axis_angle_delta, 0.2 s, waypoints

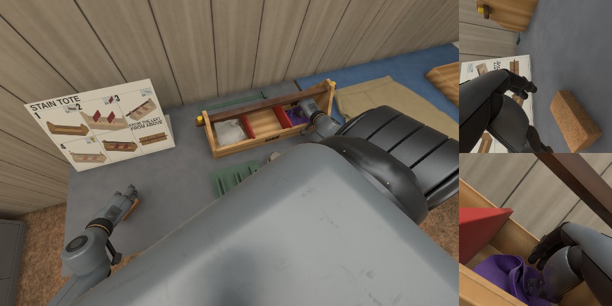R 392 -638 43, 53 -19 -83, 79 -26 56, 24, tips 17 26 124, 25 66 125, 6 66 125, -13 40 66. L 431 205 81, 59 22 -77, -36 93 -1, 96, tips 17 13 121, 29 -106 123, 6 -107 125, -13 -40 67. Base. Head -36 64. Camera 101 -36 757, 35 -26 -90, -58 -81 0

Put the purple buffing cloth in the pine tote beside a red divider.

right position: -3.3 1.1 2.4; rotation: 0.60 -0.20 -0.77 0.1; gripper: 2.4; thumb: 0.0 0.1 0.0; index: 0.0 0.0 0.0; middle: 0.0 0.0 0.0; ring: 0.0 0.1 0.0
left position: 0.0 0.0 0.0; thumb: 0.0 0.0 0.0; index: 0.0 0.0 0.0; middle: 0.0 0.1 0.0; ring: 0.0 0.0 0.0
base: 0.0 0.0 0.1
